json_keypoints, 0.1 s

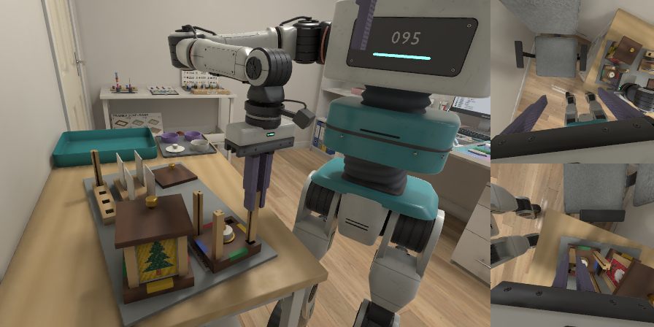R 377 -162 135, 0 -1 -100, 95 -33 0, 15. L 436 60 442, 0 0 -100, 0 -100 0, 128. Base. Camera 785 76 428, -76 -50 -40, -57 82 7
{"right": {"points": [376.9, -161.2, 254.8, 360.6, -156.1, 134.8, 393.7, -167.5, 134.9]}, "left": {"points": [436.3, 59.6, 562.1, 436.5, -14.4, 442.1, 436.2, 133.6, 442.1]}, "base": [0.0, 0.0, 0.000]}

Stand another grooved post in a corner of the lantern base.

{"right": {"points": [378.5, -157.8, 255.4, 368.8, -156.2, 135.4, 387.8, -162.7, 135.4]}, "left": {"points": [436.4, 59.8, 562.1, 436.6, -14.3, 442.1, 436.4, 133.7, 442.1]}}
